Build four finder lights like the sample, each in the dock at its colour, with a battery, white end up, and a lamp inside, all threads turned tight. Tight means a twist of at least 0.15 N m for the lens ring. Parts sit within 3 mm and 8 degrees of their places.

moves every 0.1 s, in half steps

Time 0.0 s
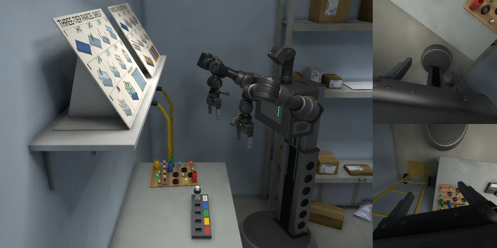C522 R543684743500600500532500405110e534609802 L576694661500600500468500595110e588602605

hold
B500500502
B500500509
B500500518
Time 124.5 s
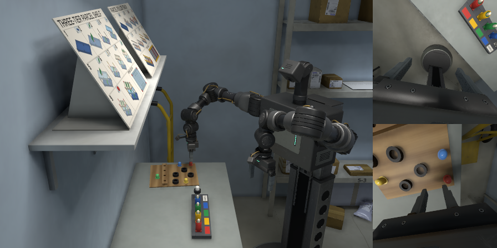C522 R506747718501600499496501600037e542649757 L577694561500600500451500587110e598602508

R498526555
R499520528
hold
hold
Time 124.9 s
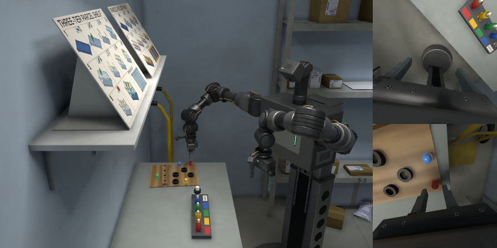C522 R506751726501600500496500600037e545649759 L577694561500600500451500587110e598602508

hold
hold
hold
R500518500
R500536500
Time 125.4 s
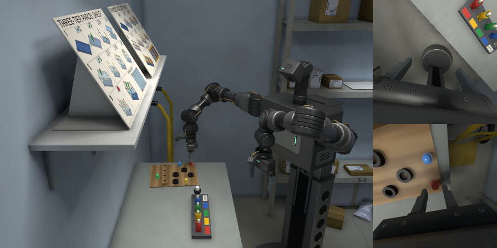C522 R506753726500600500496500600037e545649759 L577694561500600500451500587110e598602508

R500544502
R500538500
R500524500
hold
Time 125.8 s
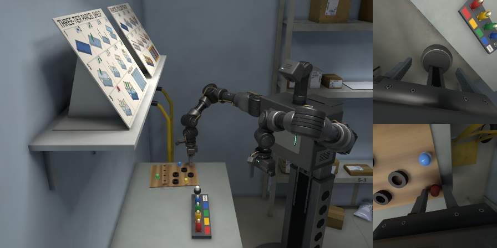C522 R506760726501600500496500600037e541650757 L577694561500600500451500587110e598602508

hold
hold
hold
R500500500500500500480
hold
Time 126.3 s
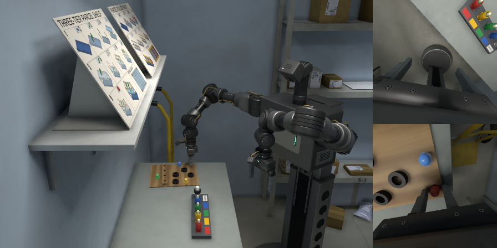C522 R506760726500600500496500600037e541650757 L577694561500600500451500587110e598602508

hold
hold
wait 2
R500496500
R500484500
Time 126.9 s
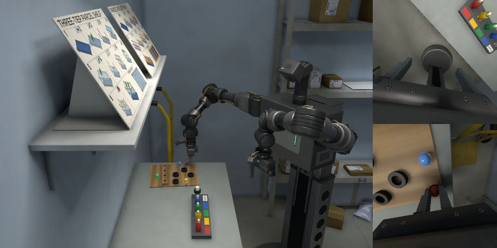C522 R506760726500600500496500600020e541650757 L577694561500600500451500587110e598602508

R501468496
R502454480
R502446458
R502446425
